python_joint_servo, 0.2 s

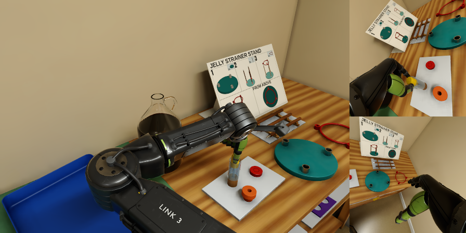R joints 132 29 -85 83 94 -98 55, 479 -113 402, 0 0 -100, 100 0 0, 96, tips 15 -12 123, 21 106 124, 4 106 125, -13 107 122, -28 104 102. L joints 108 66 -99 118 69 -70 55, 487 272 129, 2 1 -100, -100 1 -2, 9, tips 15 -29 124, 15 -63 126, 6 -45 63, -10 -43 56, -22 -42 51. Torso joints 263. Base. Camera -123 326 639, 83 18 -53, 19 -98 -3
right.servo_j([2.303, 0.503, -1.481, 1.455, 1.633, -1.711, 0.960])
right.gripper.move(0.096)
right.move_thumb(0.015, -0.012, 0.123)
right.move_index(0.021, 0.106, 0.124)
right.move_middle(0.004, 0.106, 0.125)
right.move_ring(-0.013, 0.107, 0.122)
right.move_little(-0.028, 0.104, 0.102)
left.servo_j([1.886, 1.158, -1.729, 2.061, 1.199, -1.225, 0.968])
left.gripper.move(0.009)
left.move_thumb(0.015, -0.029, 0.124)
left.move_index(0.015, -0.063, 0.126)
left.move_middle(0.006, -0.045, 0.063)
left.move_ring(-0.010, -0.043, 0.056)
left.move_little(-0.022, -0.042, 0.051)
torso.move(0.263)
base.move(0.000, 0.000, 0.000)

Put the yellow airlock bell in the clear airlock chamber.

left.servo_j([1.880, 1.157, -1.731, 2.061, 1.193, -1.220, 0.972])
left.gripper.move(0.000)
left.move_thumb(0.016, -0.044, 0.120)
left.move_index(0.017, -0.049, 0.121)
left.move_little(-0.021, -0.041, 0.052)
